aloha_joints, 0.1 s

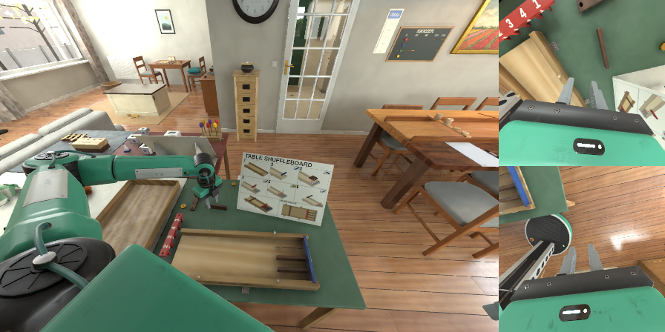R joints 63 80 -51 135 95 -102 31, 384 -356 341, 0 1 -100, 40 -92 0, 24. L joints 66 72 -84 117 -104 78 123, 462 379 153, -1 0 -100, 97 -23 -1, 32. Torso joints 739. Base. Head 26 40. Camera 130 37 740, 69 33 -65, 43 -90 0
[1.149, 1.264, -1.471, 2.048, -1.819, 1.369, 2.138, 0.29, 1.107, 1.388, -0.899, 2.357, 1.666, -1.773, 0.544, 0.22, 0.739, 0.000, 0.000, 0.000, 0.449, 0.701]

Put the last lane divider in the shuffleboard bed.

[1.151, 1.239, -1.497, 1.894, -1.802, 1.314, 2.290, 0.29, 1.108, 1.387, -0.899, 2.355, 1.666, -1.774, 0.544, 0.22, 0.739, 0.000, 0.000, 0.001, 0.447, 0.701]
